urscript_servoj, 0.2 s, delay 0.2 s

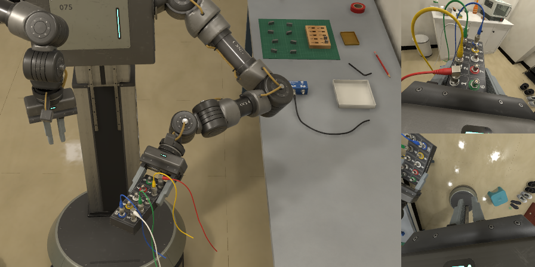R joints 125 4 -115 82 -73 37 151, 550 -67 394, 0 0 -100, 27 -96 0, 17. L joints 42 44 -56 119 -20 -42 -109, 598 142 230, 78 -49 -40, -53 -85 0, 70. Torso joints 805. Camera 1764 173 1424, -76 7 -65, 8 100 1
servoj([2.1814, 0.0669, -1.9998, 1.4374, -1.2789, 0.6545, 2.6272]) # right
rq_move(215) # right
servoj([0.7349, 0.7711, -0.9766, 2.0754, -0.3547, -0.7275, -1.9087]) # left
rq_move(93) # left
set_torso([0.805])

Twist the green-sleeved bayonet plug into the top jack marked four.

servoj([2.1813, 0.0674, -1.9990, 1.4393, -1.2796, 0.6545, 2.6290]) # right
servoj([0.7009, 0.9224, -0.9080, 2.0022, -0.3122, -0.5961, -1.8884]) # left
rq_move(116) # left
